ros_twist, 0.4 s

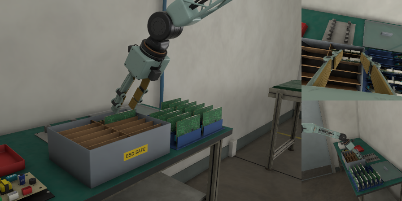R 1203 138 901, 54 2 -84, 3 -100 0, 74. Base. Camera 464 761 1160, 68 -70 -24, -71 -70 2

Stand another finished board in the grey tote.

twist: {linear: {x: 0.002, y: 0.000, z: -0.054}, angular: {x: -0.01, y: -0.05, z: 0.04}}
gripper: {position: 0.066}
cmd_vel: {linear: {x: 0.000, y: 0.000}, angular: {z: 0.000}}
